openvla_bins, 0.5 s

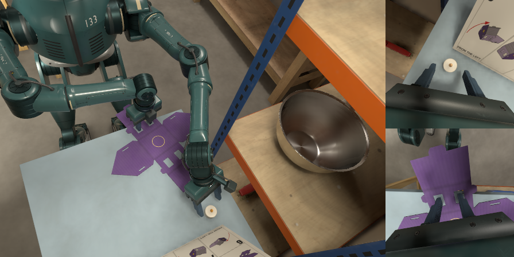R -173 -17 932, -17 49 85, 72 -53 45, 38. L 49 227 790, 16 76 62, -73 52 -45, 66. Base. Camera 824, 16 -50 -85

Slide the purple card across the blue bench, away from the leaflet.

128 128 128 128 128 128 88 132 145 143 128 128 128 152 128 128 128
